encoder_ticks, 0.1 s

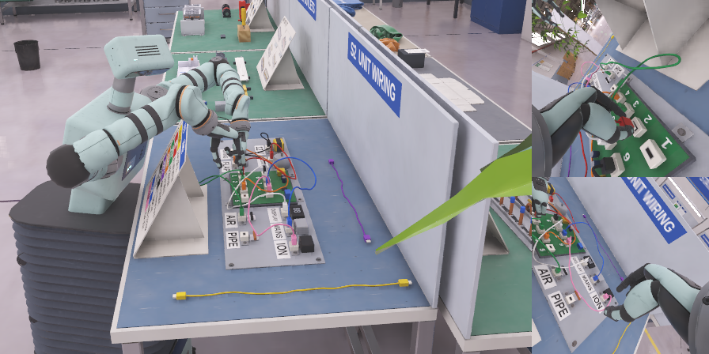R joints 116 102 -67 119 133 -79 36, 483 -252 1054, 4 2 -100, 82 57 4, 19, tips 13 17 105, 13 61 105, 5 36 62. L joints 91 87 -71 136 108 -51 7, 424 142 860, 7 1 -100, -26 97 0, 8, tips 12 -24 104, 13 -53 105, 5 -38 54. Torso joints 120. Base. Camera 824 -1625 1660, -16 89 -42, 99 17 -2
3371,3212,1280,3403,3562,1149,2457,19,13,17,105,13,61,105,5,36,62,3085,3043,1239,3597,3279,1467,2132,8,12,-24,104,13,-53,105,5,-38,54,120,0,0,2048

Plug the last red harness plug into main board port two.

3371,3211,1280,3402,3561,1149,2457,19,13,17,105,13,61,105,5,37,62,3081,3041,1238,3605,3250,1472,2145,0,14,-30,103,14,-46,103,5,-38,54,120,0,0,2048
